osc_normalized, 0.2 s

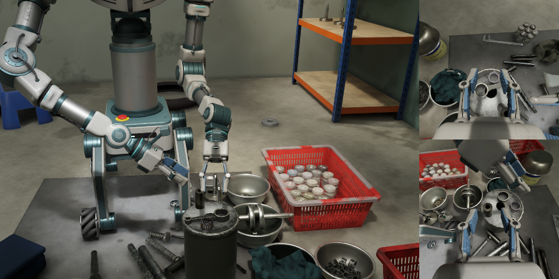R 449 117 344, 15 80 -58, 98 -18 0, 48. L 540 191 348, 70 -19 -69, -25 -97 1, 46. Camera 1444 1 906, -90 18 -41, 19 98 0

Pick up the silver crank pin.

[-0.002, 0.048, -0.055, 0.000, 0.000, 0.000, -0.01, 0.000, 0.000, 0.000, 0.000, 0.000, 0.000, 0.04]
